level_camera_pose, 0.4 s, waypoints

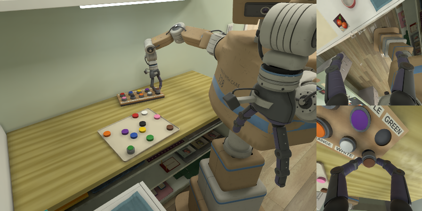R -23 607 1212, 14 98 -11, 60 0 80, 31, tips 0 -24 145, 0 23 146. L 193 291 292, 0 100 0, -17 0 98, 126, tips 0 75 146, 0 -74 147. Base. Camera 661, -2 52 85, 100 3 0
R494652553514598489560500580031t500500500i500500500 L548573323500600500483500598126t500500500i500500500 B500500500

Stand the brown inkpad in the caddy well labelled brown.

R494653553514598490558500581017t500517494i500475491
